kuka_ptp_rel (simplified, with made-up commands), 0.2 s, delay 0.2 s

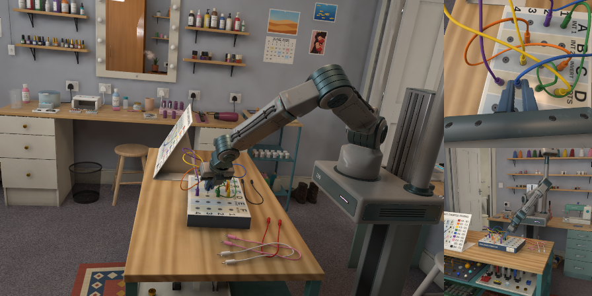R joints -42 61 -47 102 9 30 86, 584 -49 895, 11 -57 -81, -99 -17 -1, 11. Torso joints 589. Base. Camera 774 1093 1393, -18 -94 -29, -98 16 9

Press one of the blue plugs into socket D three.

PTP_REL {A1 0.21, A2 0.42, A3 0.22, A4 -0.18, A5 0.15, A6 -0.26, A7 0.07}
GRIP(0.3)
